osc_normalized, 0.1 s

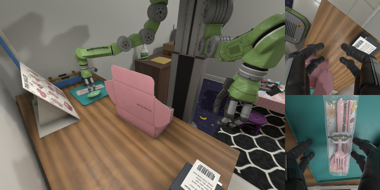R 597 -445 799, 1 0 -100, 11 99 0, 90, tips 18 -52 147, 18 53 147, -18 53 147, -18 -53 147. L 504 441 989, 7 -10 -99, 85 52 1, 37, tips 18 26 146, 18 -27 146, -18 -27 147, -18 26 146. Base. Camera 929 478 1287, -60 -60 -54, -70 71 -1

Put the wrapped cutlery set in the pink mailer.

[0.004, 0.026, 0.004, 0.000, 0.000, 0.000, -0.19, 0.000, 0.023, -0.009, 0.000, -0.024, -0.013, 0.000, -0.027, -0.013, 0.000, 0.024, -0.013, 0.000, 0.000, 0.000, 0.000, 0.000, 0.000, 0.41, 0.000, 0.000, 0.000, 0.000, 0.000, 0.000, 0.000, 0.000, 0.000, 0.000, 0.000, 0.000, 0.000, 0.000, 0.000]
